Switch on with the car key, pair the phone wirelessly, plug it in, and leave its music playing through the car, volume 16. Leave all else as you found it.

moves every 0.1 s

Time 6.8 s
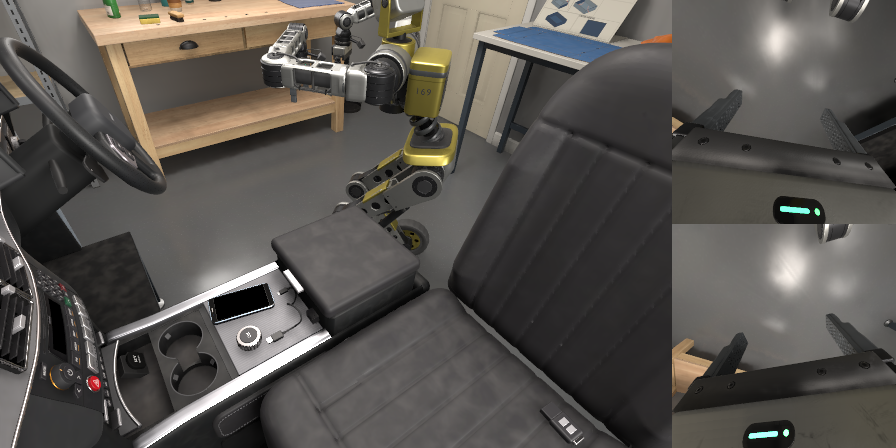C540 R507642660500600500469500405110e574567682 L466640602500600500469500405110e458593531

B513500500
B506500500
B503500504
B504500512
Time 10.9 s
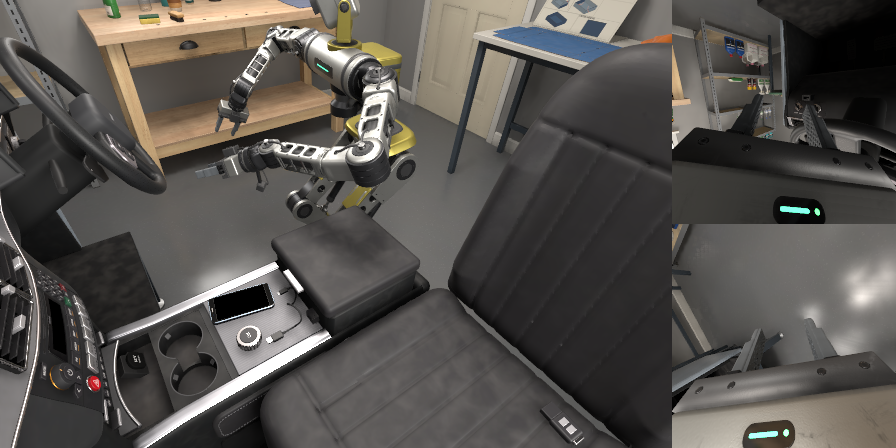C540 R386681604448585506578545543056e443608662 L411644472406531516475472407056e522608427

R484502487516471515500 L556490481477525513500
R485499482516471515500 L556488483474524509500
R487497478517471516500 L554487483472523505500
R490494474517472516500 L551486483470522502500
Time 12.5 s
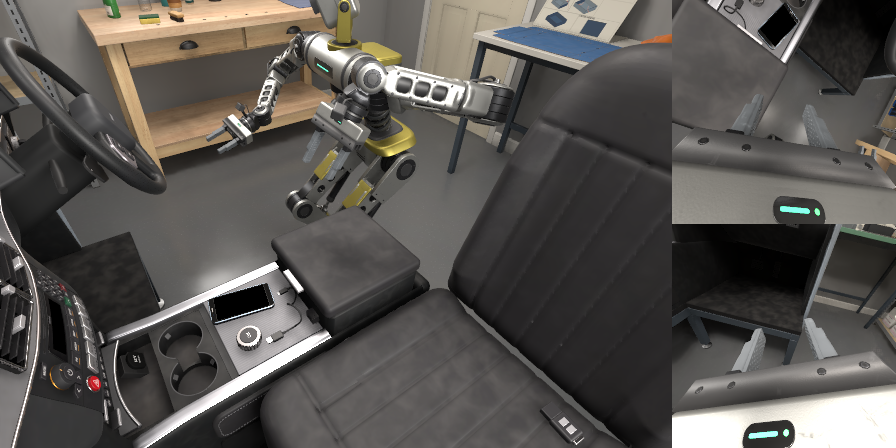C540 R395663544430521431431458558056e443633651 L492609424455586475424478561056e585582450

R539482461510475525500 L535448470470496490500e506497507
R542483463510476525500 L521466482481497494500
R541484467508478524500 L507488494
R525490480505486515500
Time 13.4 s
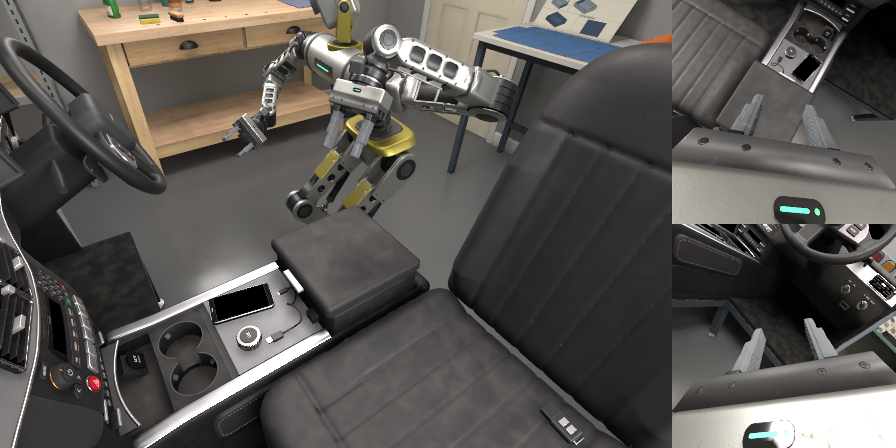C540 R415655526457509410440423521056e439635646 L502594415465579449420503560056e587581452

B503500502
B511500508
L499500500 B523500517
B536501526
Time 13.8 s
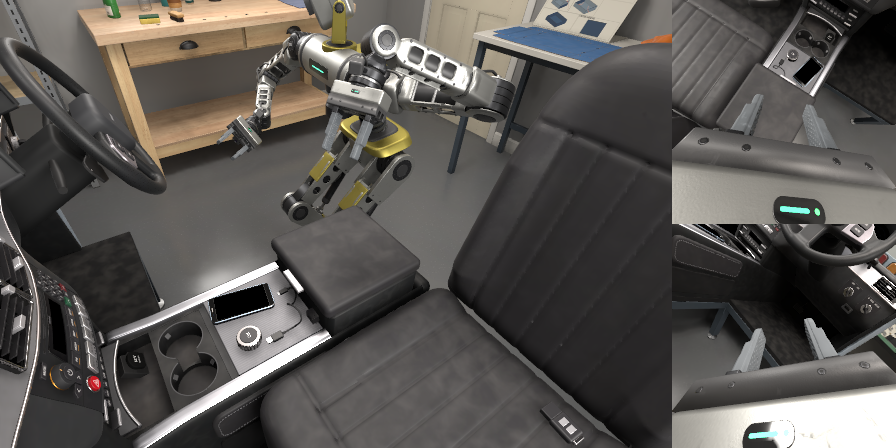C540 R410654519460509409440423519056e432635642 L501594412467579448418503557056e585581452

B547502534
L500501499 B554502539
R500500499 B560502543
R500500499 B563502546
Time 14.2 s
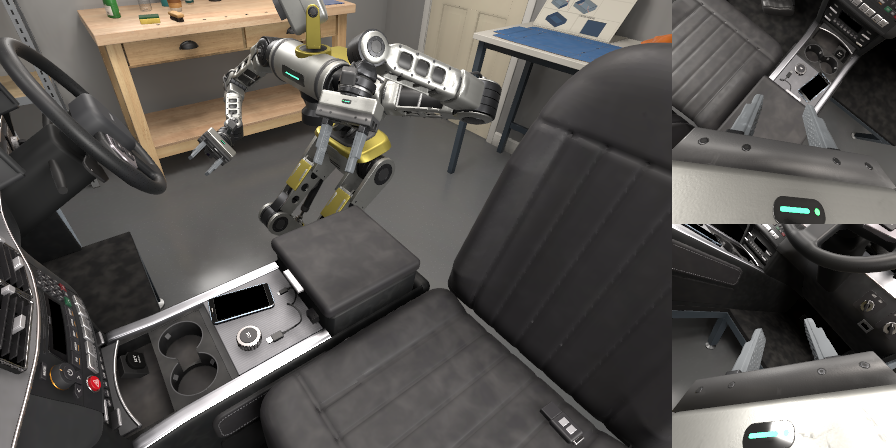C540 R395654494471509405438423512056e403635620 L498594398473579444412503547056e577581449

B564503547
L501500500 B561503545
B557503542
B550502537
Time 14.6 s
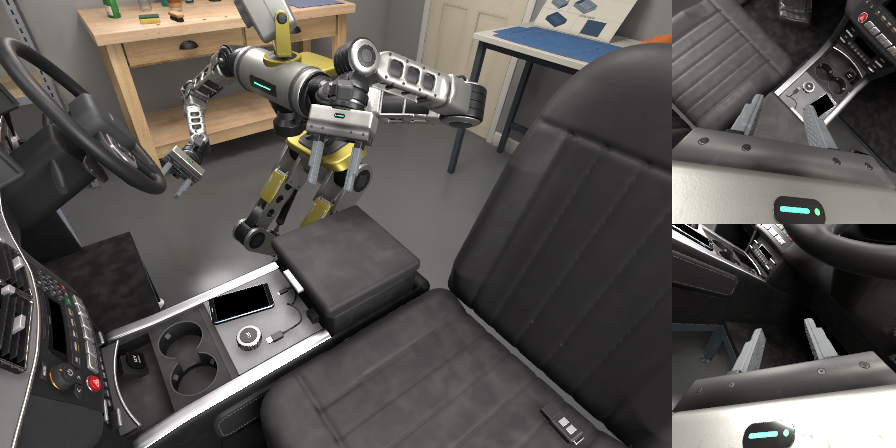C540 R381654464484509402437423503056e372635589 L497594383481579441406503534056e568581444

L500500500 B541501530
B530500522
B518500514
R500500502 L499500500
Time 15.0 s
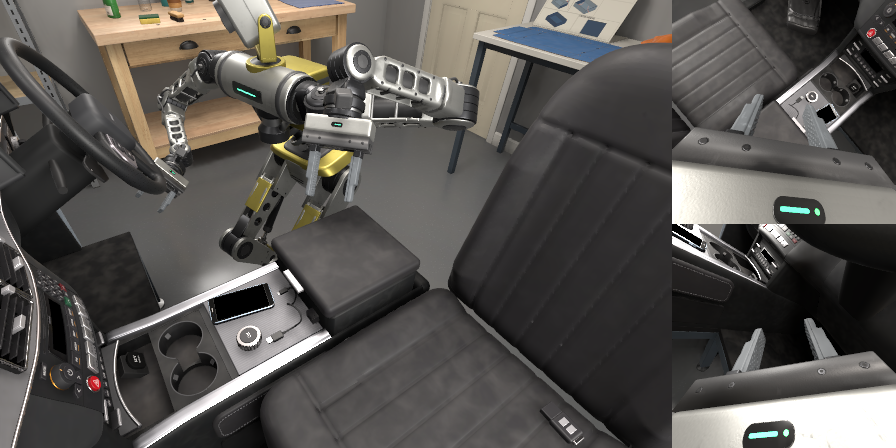C540 R377655450490509401436423499056e358635571 L497594377485579440404503529056e564581441

hold
L500499501
hold
hold
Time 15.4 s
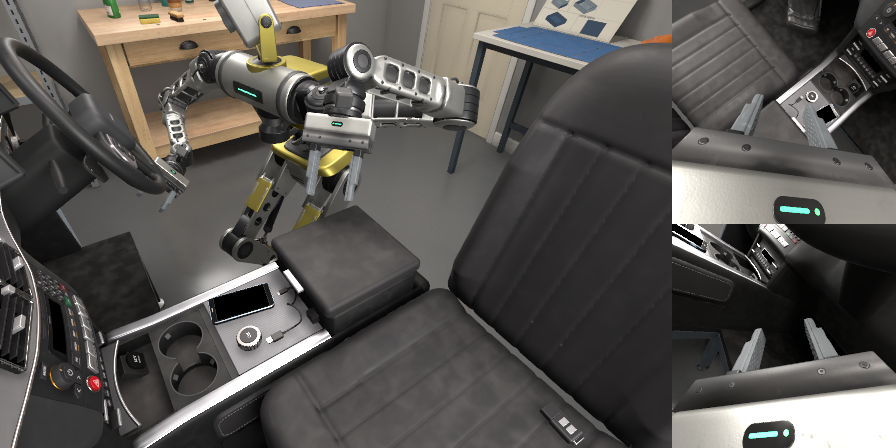C540 R377655451490509401436423499056e358635572 L497594377485579440404503529056e564581440

L519515480504488494514
L539530460507476487500
L547536453507472484500
L548534455505472482500
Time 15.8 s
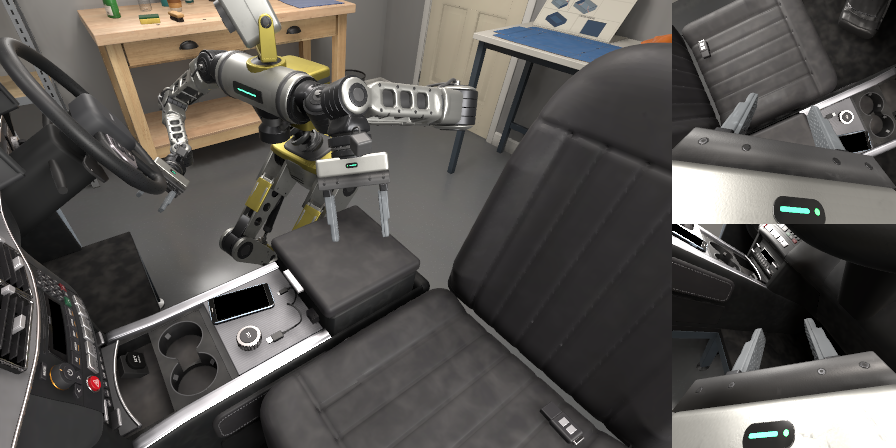C540 R377655451490509401437423499056e358635572 L513606361518583448402520497070e560578433

L549532457502473480500
L549531457499475480500
L548532458496478481500
L545536460494481483500
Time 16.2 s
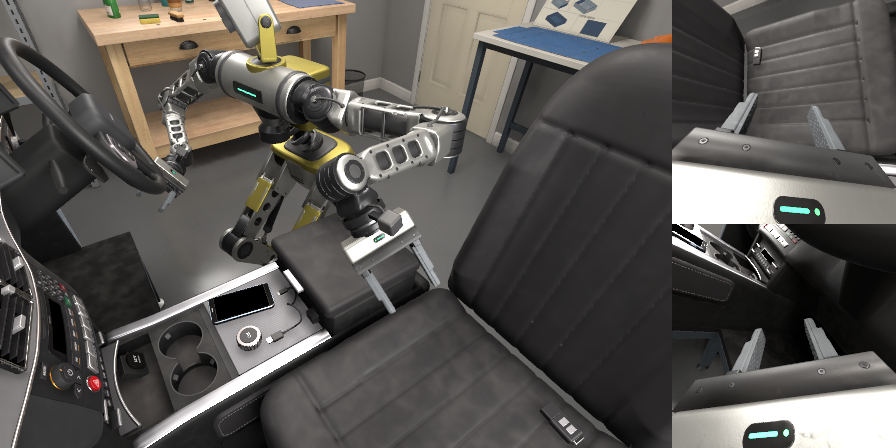C540 R377655451490509401436423499056e358635572 L534620343557572461418545464070e552585419

L543540465492484489500
L541544469490487495500
L542546476489490501500
L544548482488492506500
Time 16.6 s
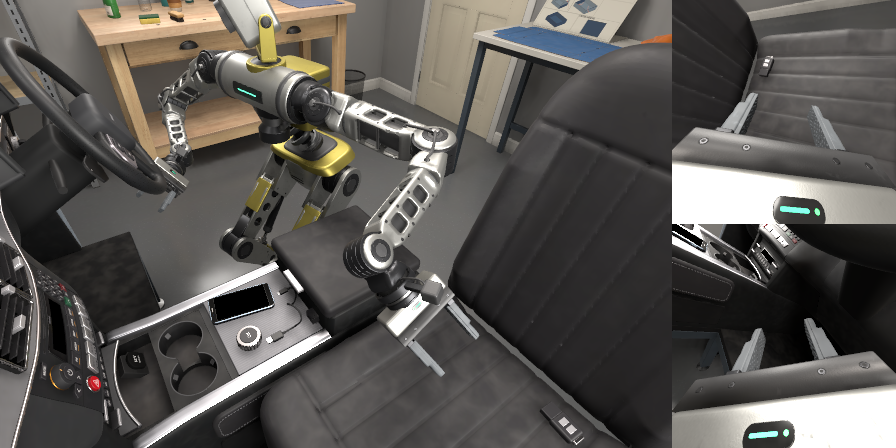C540 R377655451490509401436423499056e358635572 L552640330567564463429542443070e548593414

L549544489486493510500
L552540495484494513500
L553532498483495513500
L552526499484495512500
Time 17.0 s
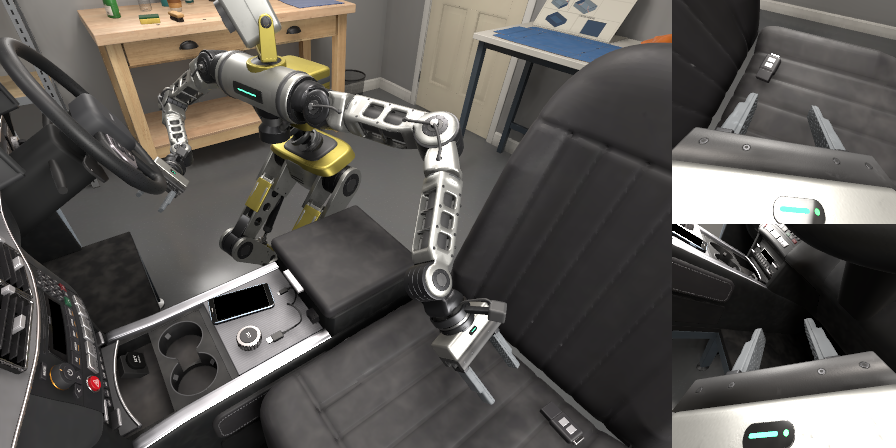C540 R377655451490509401437423499056e358635572 L575656328560565454430515430070e550587417

L545522497487496510500
L536518495490498507500
L520511496
L507503499498500501500
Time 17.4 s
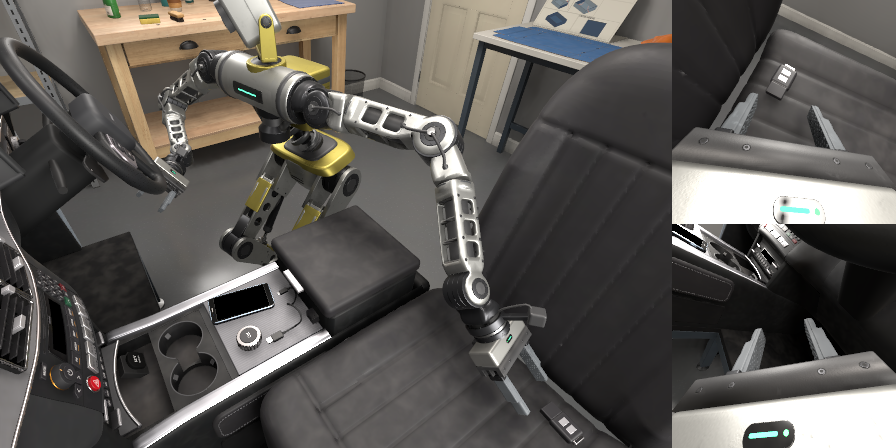C540 R377655451490509401437423499056e358635572 L588662327555564447431500427070e550589417

L500500500
hold
L501501499
L506505496
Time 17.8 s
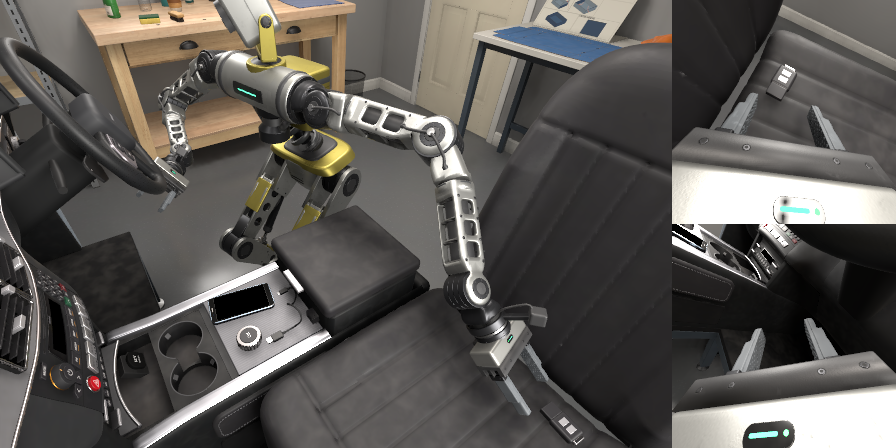C540 R377655451490509401436423499056e358635572 L588663326555564447431500427070e550589417

L511510492501501500500
L512513491
L511512490500501499500
L510510491
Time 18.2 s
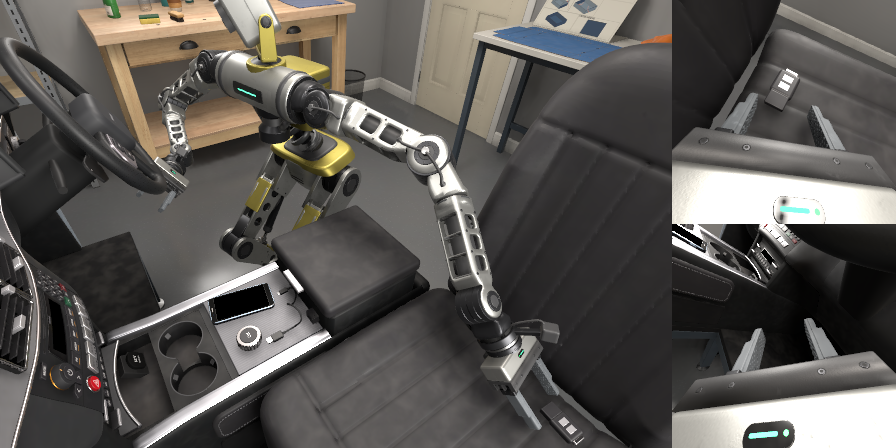C540 R377655451490509401436423499056e358635572 L593668322555564447430501428070e548598414

L508508493500500500500
L504504496
hold
hold
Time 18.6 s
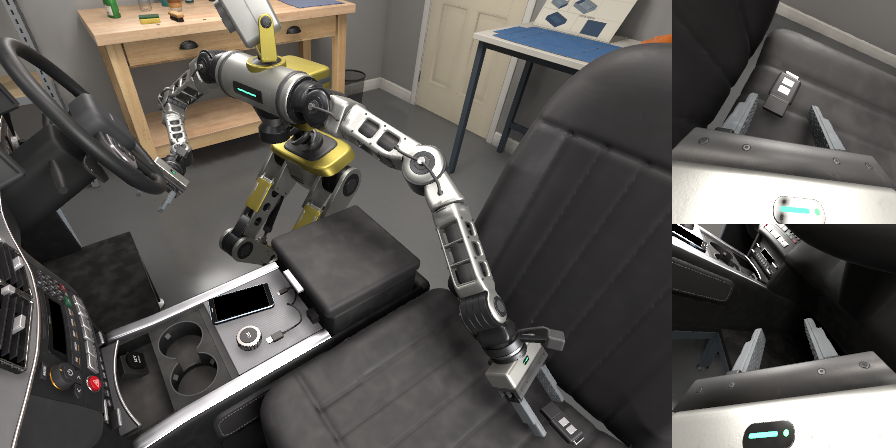C540 R377655451490509401437423499056e358635572 L595669321555565447430500428070e546603412

L500501500500500500460
L500501500500500500460
L500501500500500500460
L501501501500500500462
